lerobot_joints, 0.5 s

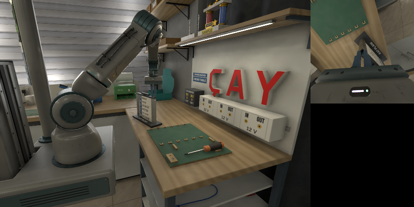R joints -12 44 56 89 -38 69 2, 432 409 1090, -1 0 -100, -96 29 0, 8. Torso joints 606. Base. Camera 193 -512 1285, 25 93 -25, 96 -26 -2
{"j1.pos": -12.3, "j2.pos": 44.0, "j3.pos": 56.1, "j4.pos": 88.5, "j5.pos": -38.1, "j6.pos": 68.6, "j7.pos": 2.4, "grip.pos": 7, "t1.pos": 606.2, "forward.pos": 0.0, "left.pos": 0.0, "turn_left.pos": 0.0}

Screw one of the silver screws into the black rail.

{"j1.pos": -20.4, "j2.pos": 38.1, "j3.pos": 41.1, "j4.pos": 88.5, "j5.pos": -26.6, "j6.pos": 63.7, "j7.pos": 59.8, "grip.pos": 0, "t1.pos": 606.8, "forward.pos": 0.0, "left.pos": 0.0, "turn_left.pos": 0.0}
